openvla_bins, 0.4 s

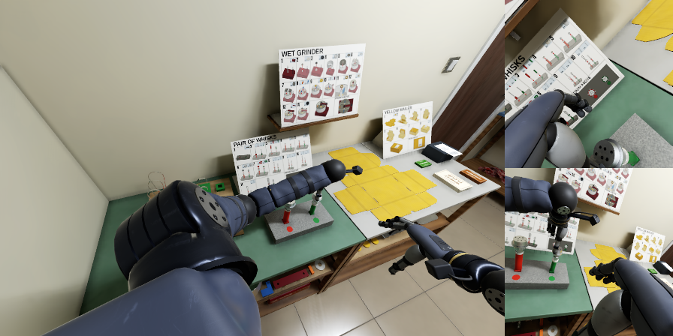R 361 206 506, -24 51 83, 19 -81 56, 96, tips 15 -12 123, 21 106 124, 4 106 125, -13 107 122, -28 104 102. L 253 85 803, 0 75 66, 12 66 -74, 84, tips 15 5 124, 24 -93 126, 6 -93 126, -10 -40 66, -21 -40 59. Base. Head 61 42. Camera 770, 0 -75 -67

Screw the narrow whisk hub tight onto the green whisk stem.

128 128 128 128 128 128 255 128 128 128 128 128 128 128 128 128 128 128 128 128 128 128 129 119 137 128 128 128 198 129 125 129 128 128 128 128 128 128 128 128 128 128 129 129 128 128 128 128 128
